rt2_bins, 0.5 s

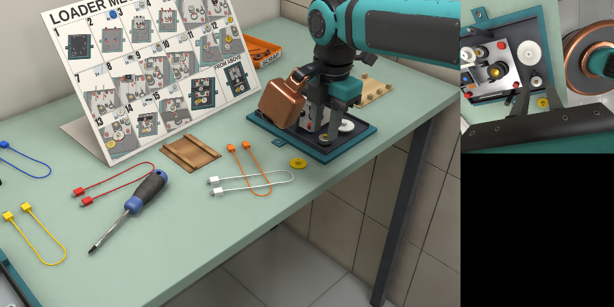R 418 255 899, 0 0 -100, -62 -78 0, 31. Base. Camera -414 302 1460, 79 13 -61, 16 -99 0

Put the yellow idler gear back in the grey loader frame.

0 90 159 119 128 128 128 213 128 128 128
